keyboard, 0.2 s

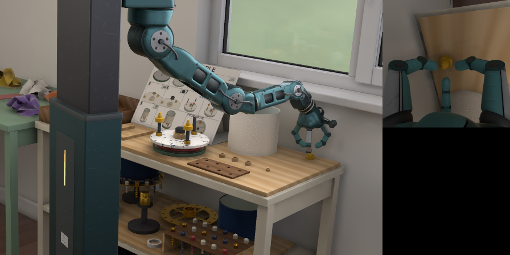R 455 618 2147, 12 98 15, -96 15 -24, 37, tips 0 -27 137, 24 14 137, -23 13 137. Base. Camera 1449, 1 25 97, 100 -6 0

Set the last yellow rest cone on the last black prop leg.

> d4 f2 w3 x1
